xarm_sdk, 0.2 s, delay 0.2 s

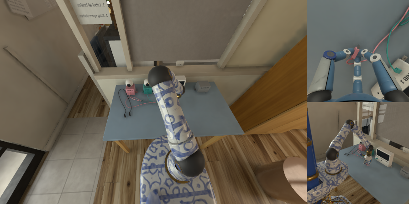R 505 -24 39, 13 20 -97, 99 -6 12, 3, tips 0 -18 145, 4 2 147, -5 2 147. Base. Camera 14 144 786, 60 -5 -80, -9 -100 0
arm.set_servo_cartesian([504.9, -24.0, 39.2, 173.0, -11.8, 87.8])
arm.set_gripper_position(16)
arm.move_thumb(0.0, -17.9, 144.6)
arm.move_index(4.4, 1.6, 146.9)
arm.move_middle(-5.1, 1.6, 146.7)
base.move(0.0, 0.0, 0.0)

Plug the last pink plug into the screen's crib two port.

arm.set_servo_cartesian([503.8, -25.3, 19.3, 172.5, -11.9, 89.7])
arm.set_gripper_position(117)
arm.move_thumb(0.0, -0.9, 136.6)
arm.move_index(-22.6, -13.4, 124.9)
arm.move_middle(21.9, -12.4, 124.7)
base.move(0.2, 0.0, 0.0)
